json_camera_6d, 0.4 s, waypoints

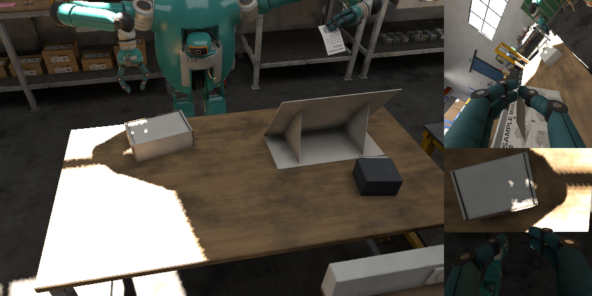R -333 -235 1351, 5 87 49, -98 14 -16, 35, tips 0 -27 145, 12 26 147, -12 26 147. L 398 -444 1296, -81 48 -34, -21 31 93, 0, tips 0 8 145, 12 -5 145, -12 -5 147. Base. Camera 902, 0 -75 -66
{"right": {"position": [-0.333, -0.235, 1.351], "rotation": [0.211, 0.469, -0.858, -0.976, 0.142, -0.162], "gripper": 0.035, "thumb": [0.000, -0.027, 0.145], "index": [0.012, 0.026, 0.147], "middle": [-0.012, 0.026, 0.147]}, "left": {"position": [0.398, -0.444, 1.296], "rotation": [-0.556, -0.817, 0.153, -0.206, 0.313, 0.927], "gripper": 0.000, "thumb": [0.000, 0.008, 0.145], "index": [0.012, -0.005, 0.145], "middle": [-0.012, -0.005, 0.147]}, "base": [0.000, 0.000, 0.000]}

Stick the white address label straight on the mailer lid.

{"right": {"position": [-0.332, -0.235, 1.350], "rotation": [0.211, 0.469, -0.858, -0.976, 0.143, -0.162], "gripper": 0.036, "thumb": [0.000, -0.027, 0.145], "index": [0.012, 0.026, 0.147], "middle": [-0.012, 0.026, 0.147]}, "left": {"position": [0.399, -0.444, 1.297], "rotation": [-0.556, -0.817, 0.152, -0.206, 0.313, 0.927], "gripper": 0.000, "thumb": [0.000, -0.001, 0.141], "index": [0.012, 0.002, 0.141], "middle": [-0.012, 0.003, 0.144]}, "base": [-0.025, -0.058, 0.064]}
